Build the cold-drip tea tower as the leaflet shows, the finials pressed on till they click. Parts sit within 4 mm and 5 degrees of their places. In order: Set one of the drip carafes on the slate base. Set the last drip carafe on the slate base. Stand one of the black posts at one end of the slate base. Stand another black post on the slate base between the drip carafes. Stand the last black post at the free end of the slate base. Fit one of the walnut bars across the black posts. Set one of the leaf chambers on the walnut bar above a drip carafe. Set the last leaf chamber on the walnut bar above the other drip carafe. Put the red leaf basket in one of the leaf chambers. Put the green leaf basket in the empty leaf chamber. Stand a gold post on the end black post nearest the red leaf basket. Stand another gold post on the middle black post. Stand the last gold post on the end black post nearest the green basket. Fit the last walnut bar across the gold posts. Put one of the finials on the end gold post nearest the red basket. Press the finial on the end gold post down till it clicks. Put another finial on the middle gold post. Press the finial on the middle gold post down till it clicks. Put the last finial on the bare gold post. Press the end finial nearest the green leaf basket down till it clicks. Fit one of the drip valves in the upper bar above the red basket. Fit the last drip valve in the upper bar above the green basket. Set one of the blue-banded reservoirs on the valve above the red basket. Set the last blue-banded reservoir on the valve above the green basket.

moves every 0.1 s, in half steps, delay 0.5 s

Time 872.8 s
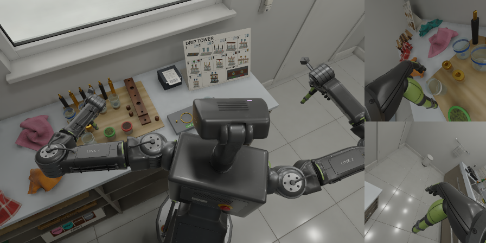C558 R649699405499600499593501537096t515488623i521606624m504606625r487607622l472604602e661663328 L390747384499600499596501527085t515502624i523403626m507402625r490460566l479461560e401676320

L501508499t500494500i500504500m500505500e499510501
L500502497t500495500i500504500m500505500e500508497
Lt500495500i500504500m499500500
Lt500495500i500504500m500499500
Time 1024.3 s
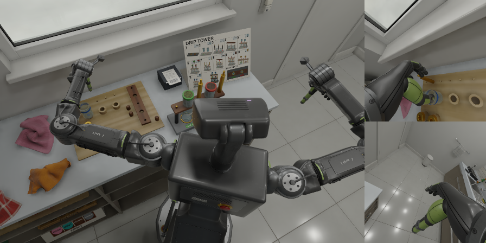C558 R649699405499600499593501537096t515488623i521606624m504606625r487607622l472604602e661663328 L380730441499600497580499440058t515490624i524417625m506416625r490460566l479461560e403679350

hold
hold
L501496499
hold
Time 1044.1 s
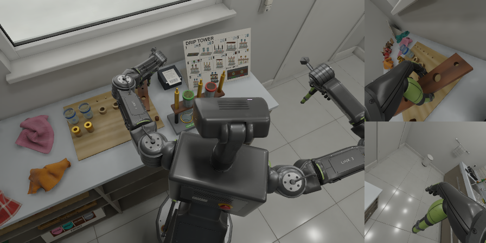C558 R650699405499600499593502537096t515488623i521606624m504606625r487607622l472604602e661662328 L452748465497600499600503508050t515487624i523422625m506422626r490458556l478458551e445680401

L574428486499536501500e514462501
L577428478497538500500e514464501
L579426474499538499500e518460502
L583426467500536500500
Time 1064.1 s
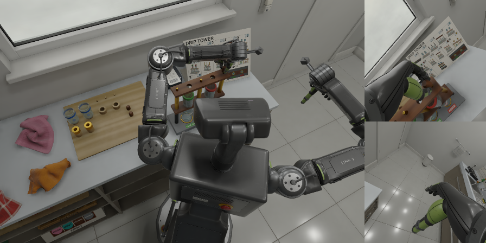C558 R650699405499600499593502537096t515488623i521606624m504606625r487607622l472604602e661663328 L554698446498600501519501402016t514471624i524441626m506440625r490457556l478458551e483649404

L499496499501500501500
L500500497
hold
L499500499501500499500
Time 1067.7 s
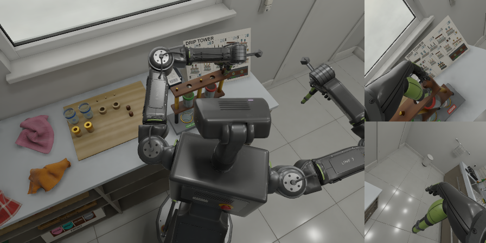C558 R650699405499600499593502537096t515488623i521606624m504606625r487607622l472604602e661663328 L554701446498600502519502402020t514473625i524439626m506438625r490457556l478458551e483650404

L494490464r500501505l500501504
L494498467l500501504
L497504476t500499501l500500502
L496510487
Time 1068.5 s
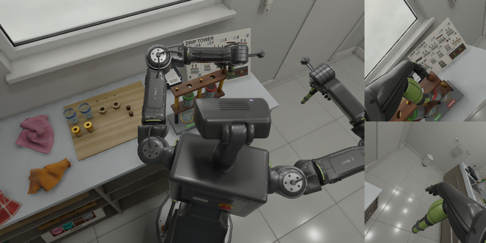C558 R650699405499600499593502537096t515488623i521606624m504606625r487607622l472604602e661663328 L553695438498600503519503402046t515484624i523423625m506423625r490460565l478461559e482647403

L496534498
Li500503501
hold
L496524496i500504501
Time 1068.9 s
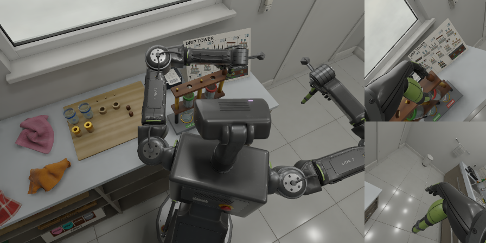C558 R650699405499600499593502537096t515488623i521606624m504606625r487607622l472604602e661663328 L554696438499600505520505402046t515483625i524422625m506423625r490460566l478461560e481648403

L496512496i500505501
L497502497e506494497
L497494497
L497494494i499503500
hold
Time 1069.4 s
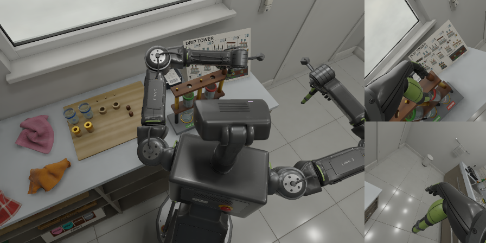C558 R650699404499600499593502537096t515488623i521606624m504606625r487607622l472604602e661663328 L553696438500600507520507402046t515483625i524421625m506423625r490460566l478461560e481648403

Li500498500
L496496498
hold
Lt500505500i500494500m500495501
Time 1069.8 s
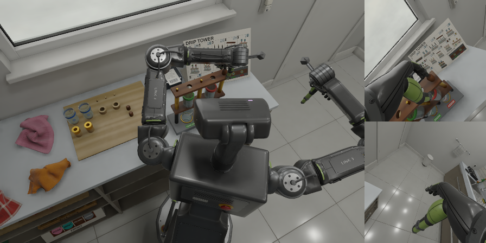C558 R650699405499600499593502537096t515488623i521606624m504606625r487607622l472604602e661663328 L553695438498600504519504402044t515483625i524425626m506423625r490460566l478461560e481646403

L489494500500498500500t500508500i500492500m500492501
L476488500500494500500m500493500
L449486504500488500500
L422490507500480500500
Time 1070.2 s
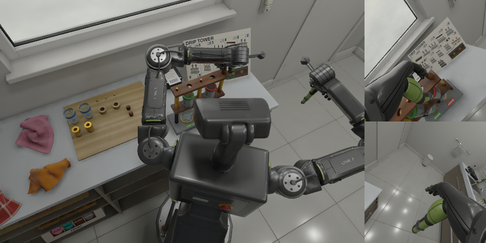C558 R650699405499600499593502537096t515488623i521606624m504606625r487607622l472604602e661663328 L553695437498600502519503402045t515483625i524424626m506423625r490460566l478461560e481646402

L395496510499472501500
L376502511499468501500e421502488
L368508510500466500500e414506484
L367512506500464500500e415508478
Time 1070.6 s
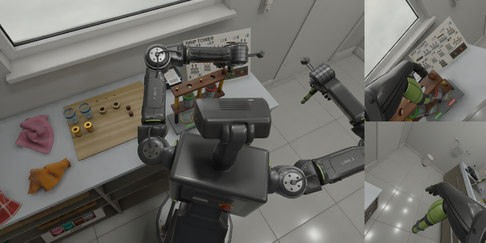C558 R650699405499600499593502537096t515488623i521606624m504606625r487607622l472604602e661663328 L550694438498600502522503403059t515490625i524417626m506416626r490460566l478461560e478646402

L371520502499464501500e421498470
L373526500499464501500e425504469
L378538498499466501500e426522473
L381554495499466501500e430536474
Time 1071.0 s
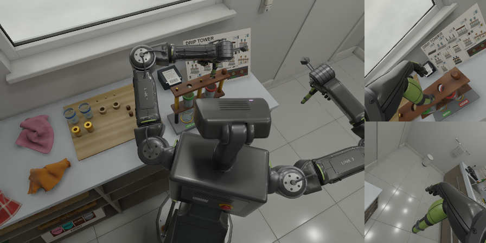C558 R650699405499600499593502537096t515488623i521606624m504606625r487607622l472604602e661663328 L531693440497600501539502408060t515491625i524416626m506415625r490460566l478461560e465646401

L388566494499468501500e437542476
L393574490499468501500e442546475
L396578487499468501500e445546472
L397582486499470501500e450544470
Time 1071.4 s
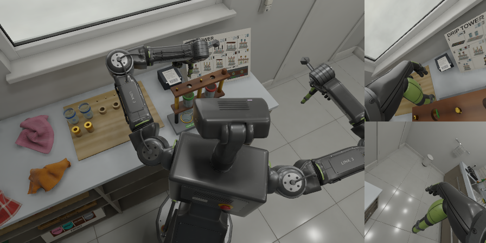C558 R650699405499600499593502537096t515488623i521606624m504606625r487607622l472604602e661663328 L503697441498600501562502422060t515491625i524416626m506415625r490460566l478461560e447647395

L400582483500470500500
L403584480500470500500
L406588481499472501500
L412592481499472501500
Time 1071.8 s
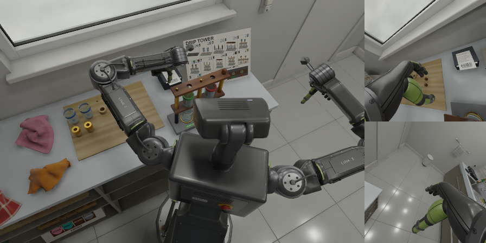C558 R650699405499600499593502537096t515488623i521606624m504606625r487607622l472604602e661663328 L478711440498600499579501439060t515491625i524416626m506415625r490460566l478461560e432656389

L419594480501474501500
L426592479501476501500
L439578480500480500500
L454558485500484500500
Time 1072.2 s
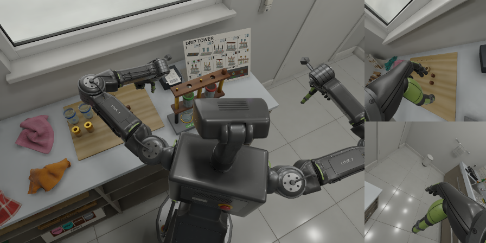C558 R650699405499600499593502537096t515488623i521606624m504606625r487607622l472604602e661663328 L454732436498600498592501461060t515491625i524416626m506415625r490460566l478461560e419668380

L475530490
L493508495
hold
hold
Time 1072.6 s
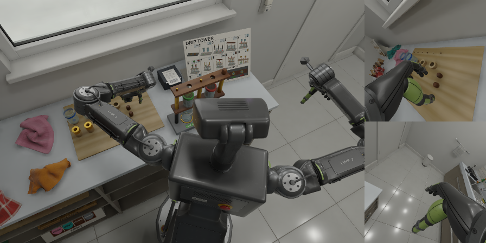C558 R649699405499600499593502537096t515488623i521606624m504606625r487607622l472604602e661663328 L437753433498600497598501479060t515491625i524416626m506415625r490460566l478461560e415676376

hold
hold
L504498499
hold
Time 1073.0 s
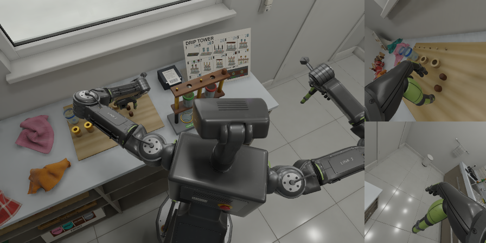C558 R649699405499600499593502537096t515488623i521606624m504606625r487607622l472604602e661663328 L433759431499600497599501484060t515491625i524416626m506415625r490460566l478461560e415677375

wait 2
L500520497503500500500t500494500i500504500m500505500
L499544496506500500500
Re500500500 L499558496t500494500m500505500e508530512
L500558497t500496500i500505500m500505500
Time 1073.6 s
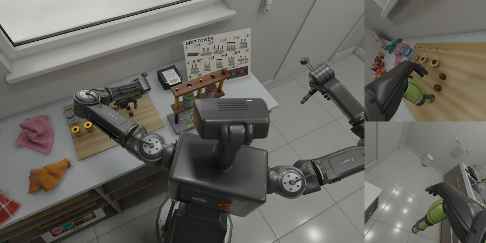C558 R649699405499600499593502537096t515488623i521606624m504606625r487607622l472604602e661663328 L433759431498600497599501484060t515491625i524416626m506415625r490460566l478461560e415677375

L500548497t500496500i500506500m500505500
L500534497t500496500m500505500
L500520497t500496500i500507500m500505500
L502508496t500496500i500507500m500505500
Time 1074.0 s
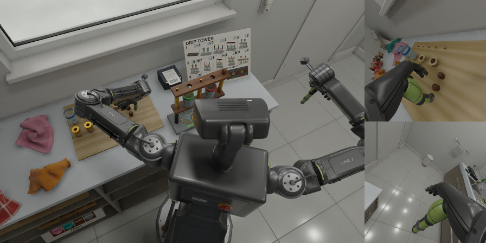C558 R650699405499600499593502537096t515488623i521606624m504606625r487607622l472604602e661663328 L433765431498600499599501484052t515486625i524420626m506419625r490460566l478461560e416680377

L500500497t500496500i500507500m500505500
Lt500495500i500507500m500505500
Lt500495500i500507500m500505500
Lt500495500i500507500m500505500
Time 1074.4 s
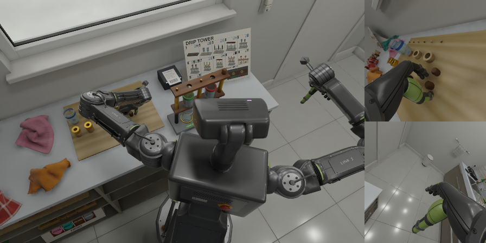C558 R649699405499600499593502537096t515488623i521606624m504606625r487607622l472604602e661663328 L433774431499600499599501483043t515482625i524425626m506425625r490460566l478461560e418684379

Lt500495500i500507499m500505500
Lt500494500i500507499m500505500
Lt500499499i500502499m500505500
Lm500505500
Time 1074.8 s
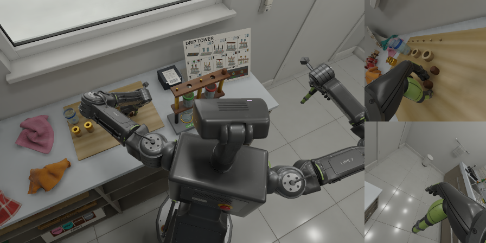C558 R649699405499600499593502537096t515488623i521606624m504606625r487607622l472604602e661663328 L433776431499600499599501483031t515478625i524433626m506431625r490460566l478461560e418684379

Lt500495499i499502500m500501500
Lt500489498i499504499m500502498r500500499l501500499
Lt500486498i499505499m500502498r500500497l501500497
Lt501489497i499505498m500504498
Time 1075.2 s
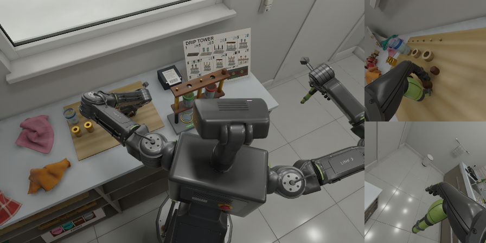C558 R650699405499600499593502537096t515488623i521606624m504606625r487607622l472604602e661663328 L433776431499600499599501483018t515472625i524442626m506437625r490460566l478461560e418684379

Lt501490498r500500497
Li499506498m500505498r500500497l500500498
Ll500500498
Lr500500497l500500498
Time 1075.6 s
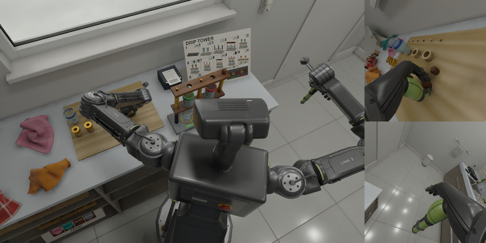C558 R650699405499600499593502537096t515488623i521606624m504606625r487607622l472604602e661663328 L433776431499600499599501483016t515471624i524442626m506438626r490460566l479461559e418684379

L501496499t501489497m500505498r500500497l501499498
L501484499l501499498
L504468502i499506498r500499497l500499498
L512444508501506501500t502489497m499506498l500500498
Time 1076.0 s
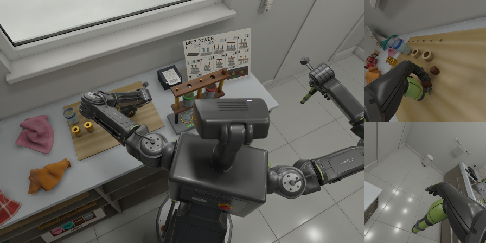C558 R649699405499600499593502537096t515488623i521606624m504606625r487607622l472604602e661663328 L433776431499600499599501483015t515470625i524442625m506438625r490460562l479460556e418684379

L525424515501514501500l500499498
L541410524500524500500r499499499l500499499e497472500
L555402531500532500500t501487496i498507497e505470506
L567402534500536500500r499498499e508470512
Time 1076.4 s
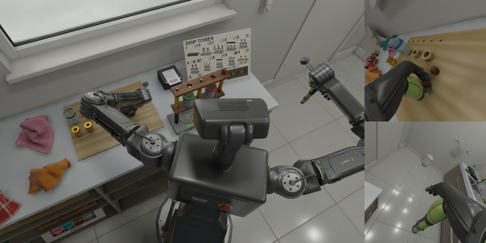C558 R649699405499600499593502537096t515488623i521606624m504606625r487607622l472604602e661663328 L433775431499600499599501483015t515470625i524442625m507438625r490460559l479460554e418684379

L571404530500536500500e516468518
L574406527500536500500i499507498m500506497
L576412520500538500500
L579416515500538500500
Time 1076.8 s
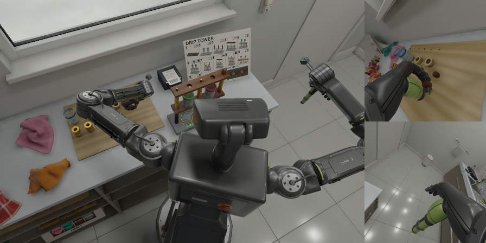C558 R649699405499600499593501537096t515488623i521606624m504606625r487607622l472604602e661663328 L438760434498600500596502474015t516470625i524442625m506438625r490459557l479459551e416679377

L580426510500538500500
L585430506500538500500
L586432502500538500500e530464524
L588432495500536500500
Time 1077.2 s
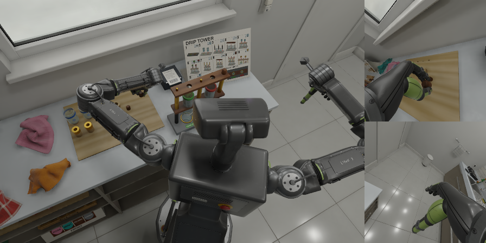C558 R650700405499600499593502537096t515488623i521606624m504606625r487607622l472604602e661663328 L453740441498600500586502449015t515470624i524442625m506438625r490458556l478458551e419673380

L592432491501536499500
L593434485501538499500
L596432480500538500500e542462522
L599434474500538500500e550458522
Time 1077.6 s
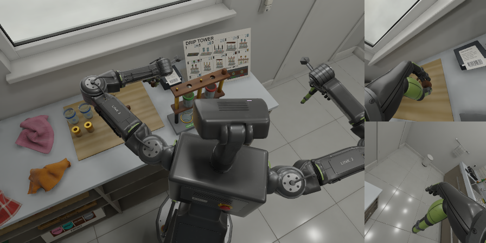C558 R650699405499600499593502537096t515488623i521606624m504606625r487607622l472604602e661663328 L471723444497600501568502427015t515470624i524442625m506438625r490458556l478458551e424667385

L602440472500538500500e553462522
L600450467500536500500e553468522
L596462466500534497500e553474519
L582476468500530497500e546480515
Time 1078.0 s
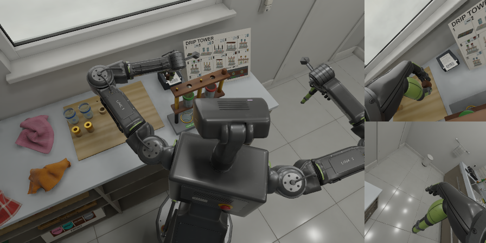C558 R650699405499600499593502537096t515488623i521606624m504606625r487607622l472604602e661663328 L491709443497600502546503411015t515470624i524442625m506438625r490458556l478458551e431659390

L562486473500522500500
L533492483500512500500
hold
hold
